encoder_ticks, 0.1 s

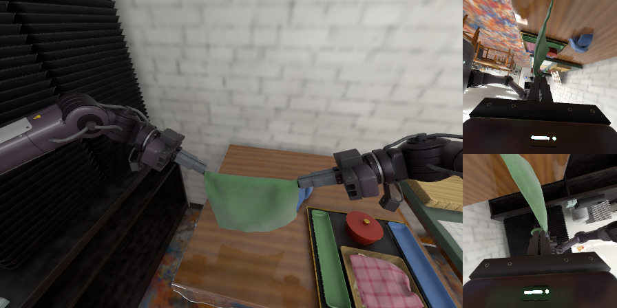R joints 86 66 -71 111 -48 41 78, 465 -81 990, 0 89 -46, -99 6 13, 2. L joints 109 76 -98 108 -46 54 71, 463 165 993, 0 -89 -46, 99 6 -13, 2. Torso joints 559. Base. Head 12 36. Camera 140 19 1286, 79 17 -59, 21 -98 0
3022,2798,1241,3316,1498,2520,2932,2,3292,2911,938,3280,1521,2667,2854,2,559,0,0,2048,2185,2458

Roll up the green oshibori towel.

3009,2796,1257,3313,1488,2521,3029,3,3277,2912,952,3279,1513,2667,2950,4,559,0,0,2048,2185,2458
